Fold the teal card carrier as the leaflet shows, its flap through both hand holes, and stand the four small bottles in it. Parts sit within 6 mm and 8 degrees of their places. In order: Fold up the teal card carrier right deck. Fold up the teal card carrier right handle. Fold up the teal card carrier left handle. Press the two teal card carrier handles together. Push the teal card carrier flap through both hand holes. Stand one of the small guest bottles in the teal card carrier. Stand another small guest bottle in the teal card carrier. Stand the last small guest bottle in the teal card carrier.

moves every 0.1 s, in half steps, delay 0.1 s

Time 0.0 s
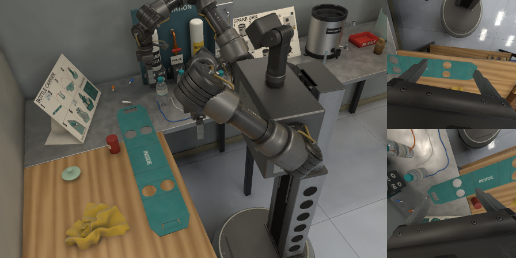C542 R441713583500600500522500402110e495629612 L494714493500600500522500402110e498627432

hold
R500496500 L500496500
R500488500e500488500 L500488500e500488500
R500476500e500476500 L500476500e500476500
R500464498e500464500 L500466498e498464500
R502454499e500456500 L502456499e500456500
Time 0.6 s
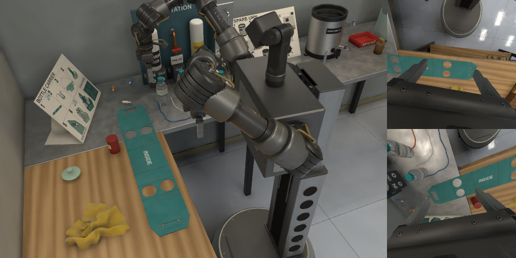C542 R441711583500600500522500402110e495627612 L493712493500600500522500402110e498625432

R500444498e502448499 L502444499e502448499
R500440500e503446497 L500440500e504444499
R500446500e502450499 L500446500e502450499
R502452500e500452500 L500452500e502452500
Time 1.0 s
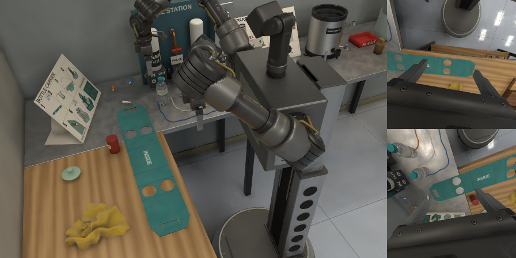C542 R441699583500600500522500402110e496615612 L494701493500600500522500402110e499613431

R500454500e500452500 L500452500e500454500
R500452500e500452500 L500452500e500452500
R500454500e500454500 L500454500e498454500
R500452498e500454500 L500454498e500454500
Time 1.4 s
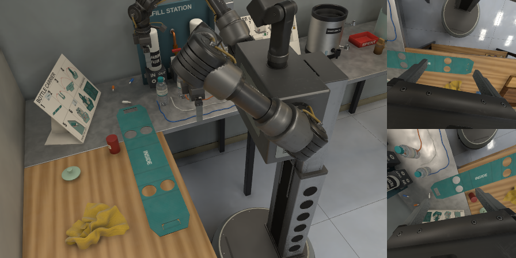C542 R441691583500600500522500402110e496608612 L493692493500600500522500402110e499606431

R500456500e500454500 L500456498e500454500
R500454500e500454500 L500454500e500454500
R500454500e500454500 L500454500e500454500
R500452498e500454500 L502452500e500454500
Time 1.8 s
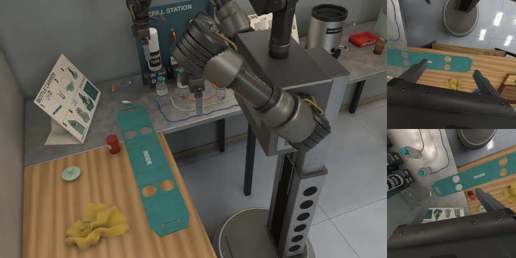C542 R441682583500600500522500402110e496597612 L493683493500600500522500402110e499595431

R502454499e500456500 L502456500e500454500
R502456500e500456502 L500456500e500456500
R500456500e500456502 L500456500e500456500
R500456500e500454500 L500456498e498456500
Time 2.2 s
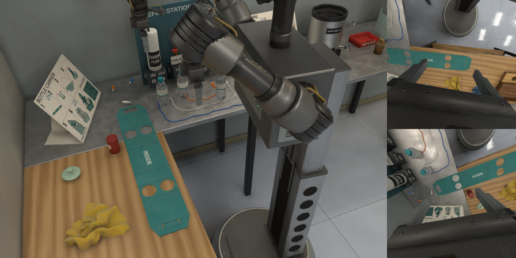C542 R441674583500600500522500402110e496591612 L494675493500600500522500402110e499589432

R500454500e500454500 L500454498e500454500
R500456500e500454500 L500456498e498454500
R500464498e495458503 L500464500e495460503
R500478498e495472503 L502478500e493472502
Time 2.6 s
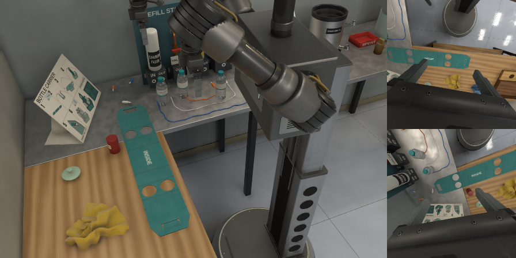C542 R441665583500600500522500402110e496582612 L493666493500600500522500402110e499580431

R500490500
L500498500
hold
hold
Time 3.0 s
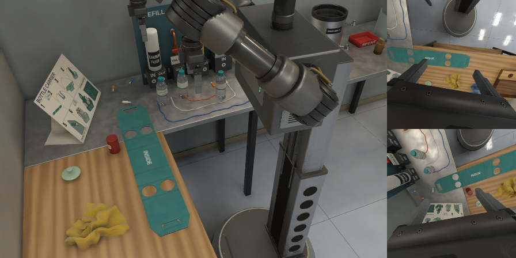C542 R441663583500600500522500402110e495579612 L494664493500600500522500402110e498576432

hold
B499500498
B493500488
B482500470
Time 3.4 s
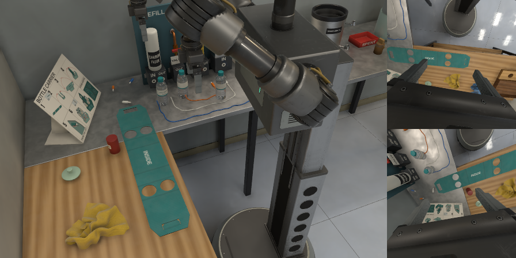C542 R441662583500600500522500402110e495579612 L494664493500600500522500402110e498576432

R507498504 B471501451
R516496510 L514496510 B465502440
B464502439
B469502449
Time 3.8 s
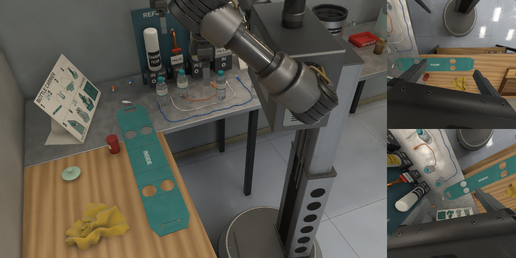C542 R466663603500600500508500400110e519578622 L505664506501600500508500400110e501577443

B479501466
B491500486
R475502484 L477504486
hold
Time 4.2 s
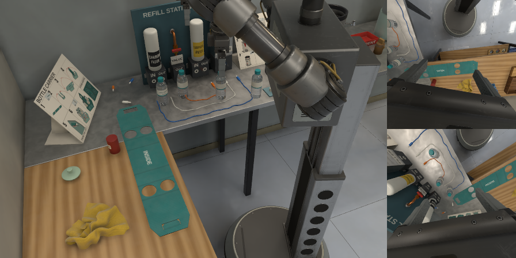C542 R485662613499600500500500400110e543579629 L516663513499600500500499400110e505576453

R492502498
hold
L515496506
hold
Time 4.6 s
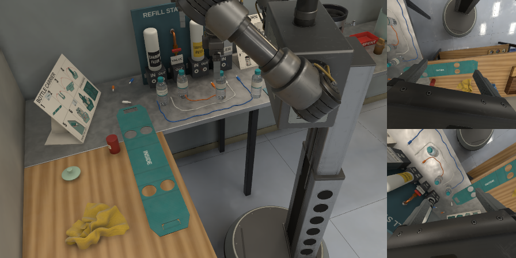C542 R483662613500600500500500400110e542578629 L514663513500600500500500400110e505576452

hold
hold
hold
hold
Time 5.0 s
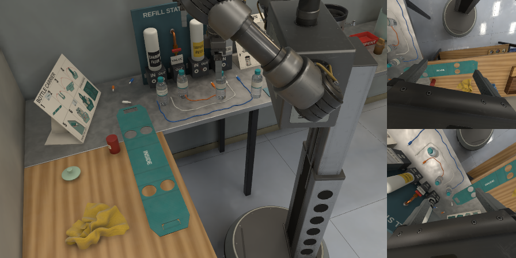C542 R482663612500600500500500400110e542579629 L513664512500600500500500400110e505576452

hold
R506502501498498501500
R502508500498492501500
R496518501493486504500
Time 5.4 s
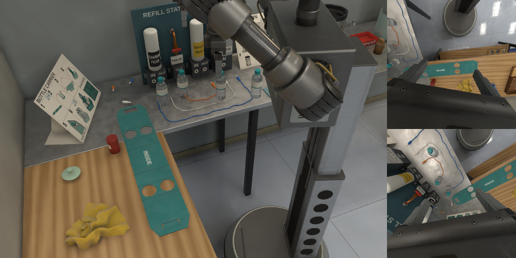C542 R483663612499600499502499400110e542579629 L514663513500600500500500400110e505576452

R493528502490478506500e513520522
R495538505486470509500e520526529
R499546506483462512500e523532534
R500554502479454518500e529544544
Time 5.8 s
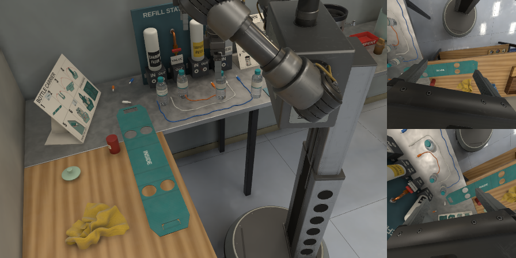C542 R482668613496600492517493402110e544582633 L514664512500600500500500400110e505576452

R497562495476450523500e531554549
R495568488474444531500e533564549
R492572482473442537500e539574553
R492572471475440543500e541582551
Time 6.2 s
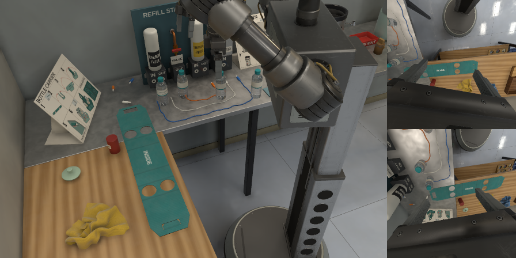C542 R481681612486595473551483416110e549592641 L514664512500600500500500400110e505576452

R492570463475442552500e542590549
R495568453476442558500e546598548
R494562447478446565500e544606541
R492556438481452571500e543612535
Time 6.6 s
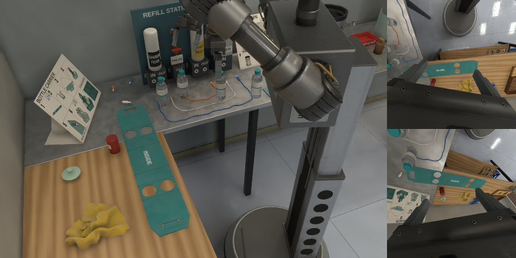C542 R480694605471582450583495444110e557608651 L514663513500600500500500400110e505576452

R489546434484458576500e542614529
R488536429487466579500e537618519
R488528429491474582500
R488518429495484581500
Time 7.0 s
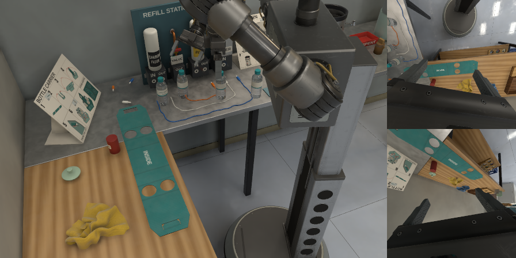C542 R478703591450552431586539468110e566635657 L514664513500600500500500400110e505577452

R489510436497492580500
R492504440501500574500e525612490
R492500447502506568500e516604483
R493494453506510561500e513592480
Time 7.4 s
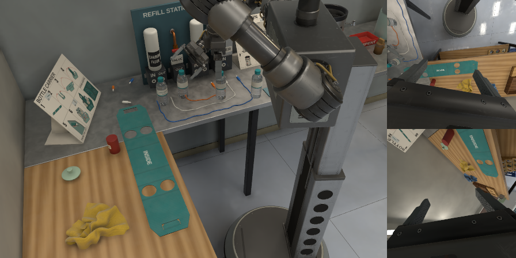C542 R476705580435525428562572469110e570652656 L514663513500600500500500400110e505576452

R495494460506514553500e513586479
R498496467508518545500e510580476
R499494471507518539500e506570475
R499494477507518532500e506560477
